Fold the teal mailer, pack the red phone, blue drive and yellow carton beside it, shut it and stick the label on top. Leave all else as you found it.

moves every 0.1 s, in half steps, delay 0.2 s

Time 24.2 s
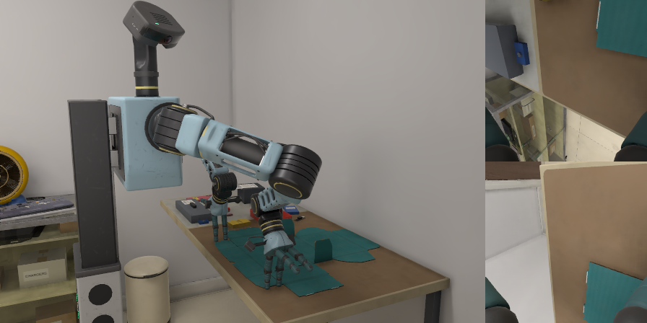C509 R528620491525581447466559574112t519405612i519592615m481592615r481406613e526539454 L470620617475581553534559427111t519593615i519405613m481405613r481592615e447532639

R505522487531500515500i500505495m500505495 L494522511469502485500t500504495
R505524487535500516500i500506494 L492524512464502481500t500505495r500505495
R504524489537500517500i500506493m500506494 L493524508464500481500t500506495r500506494
R501522492537500517500i500507493m500506494 L494522506464500481500t500507494r500507493
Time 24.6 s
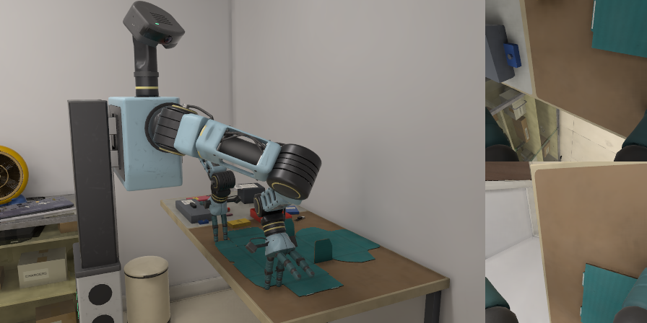C509 R528622490520587455464549579112t519405612i519591616m481591616r481406613e525538448 L469622618479587545536550421111t519591615i519405613m481405613r481591616e441531642

R499512497533500515500i500507492 L497512501467500485500t500506493r500507493
R497502503528500512500i500508492m500508493 L501502496471502486500t499506493
R494488511523498508500i500509490m500508492 L504488489479500488500t499507493r500507493
R490478518519498506500i500510489m500509491 L508478484484500490500t499508492r500509491
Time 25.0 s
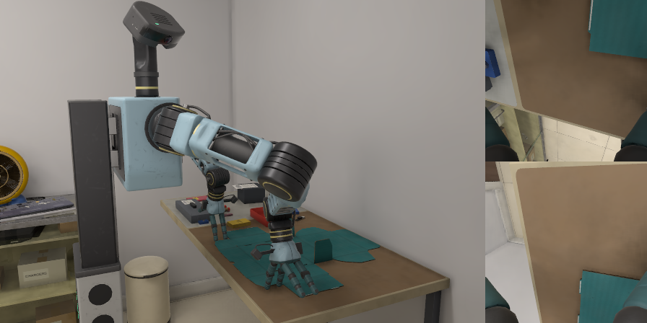C509 R529626488512595473460530587112t519405612i519591616m481591616r481406613e520535437 L468626619487595527540530414111t519592615i519405613m481405613r481592615e429529646

R487468525515500505500i500511488m500510489 L511468474488500492500t500509491r500510490
R483464532511500506500i500513485m500513487 L516464465489502494500t500510489r500511489
R480464540i500516483m500515484 L521462458t499511488r500512487
R477466549i500518480m500517482e520494528 L524466449t499513486r500513486e535490497
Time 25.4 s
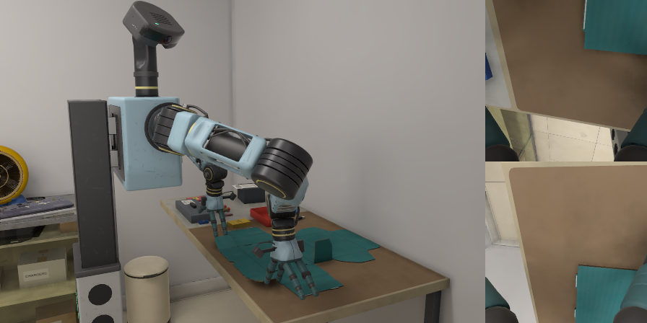C509 R528624490508598483459519589112t519405612i519587619m481588619r481406613e517533432 L469623618492598517542519411111t519590617i519405613m481405613r481590617e423527647

R472472556498500499500i500519478m500519480 L526474443504500501500t499513485r500514485
R469482559493500496500i500518478m500518479 L525484445511500506500t499509488r500510488
R472486556487500494500i500508487 L523488451513500506500t500502497
R473484554487500494500i500502496m500506492 L523482451511500504500t501498502r500503496
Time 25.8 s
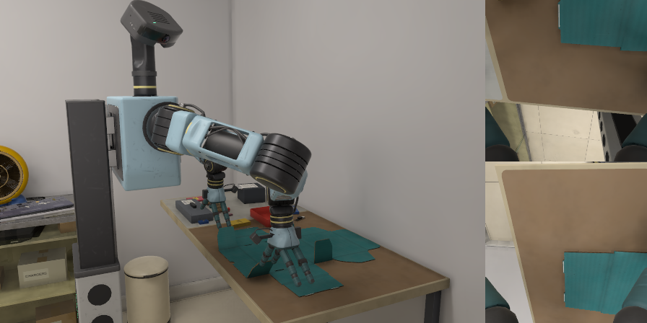C509 R526616496505599489459512590112t519405612i519598609m481598609r481406613e518531433 L472616611495599511542512410111t518599608i519405613m481405613r481599608e423525647

R470490551489500494500i500498502m500505493 L520486448508500503500t501497503r500502497
R471496549489500494500i500496504m500504494 L521492446508500503500r500501498
R471506547489500496500i500495505m500503495 L521500450507500504500r500500499
R474512546485498495500i500494506m500502496 L522506453509500505500
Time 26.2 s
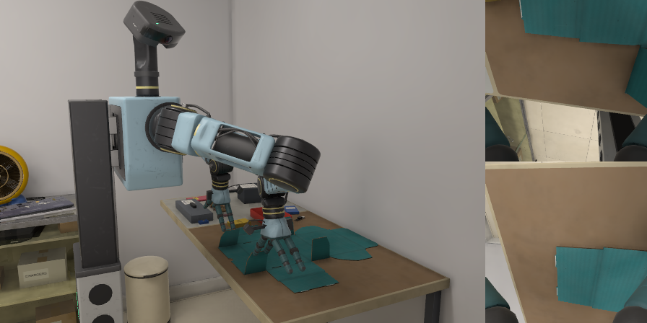C509 R522614505508599485459517590112t519405612i519600607m481600607r481406613e523533442 L476614603492598517541519411111t519597611i519405613m481405613r481599608e435526645

R475518542482498492500i500492507m500501497 L522510455511500506500r500501498
R478524535477498488500i500491508m500499498 L521514458514500507500r500501498
R480530527473498487500i500490509m500498499 L517518462518500508500r500500498
R483532524471498486500i500491507m500498499 L516520465518500508500r500498501
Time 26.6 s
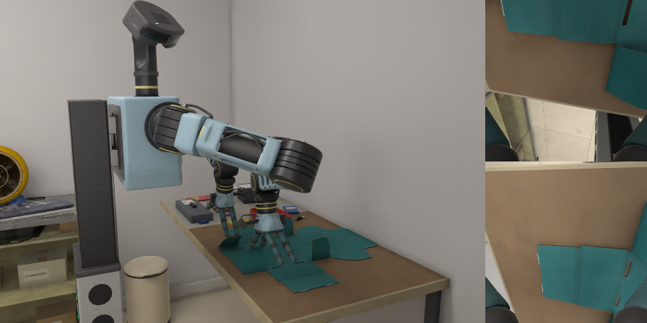C509 R518614514508598482460520589112t519405612i519600607m481600607r481406613e527536452 L479615595489597522541525412111t519595613i519405613m481405613r481596612e446529640

R485522525479498488500m500497502 L512522472516500508500r500501499
R487522521482498490500i500499500m500497503e498516567 L507524479515500505500r500504497
R489522513i500502498 L503526486511500504500
R493520508491498495500i500504497 L501526490508502503500
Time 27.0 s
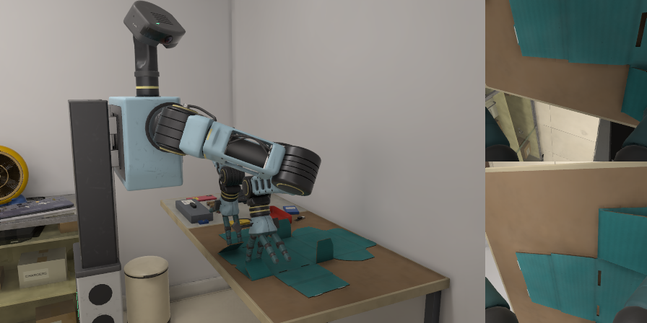C509 R516618518514594469461534586112t519405612i519588617m481591616r481406613e528541466 L482618590485594532539535415111t519595613i519405613m481405613r481590616e457532632

Ri500506496 L499520496
Ri500507495
Ri500507494 L498504499502500501500
Ri500507494
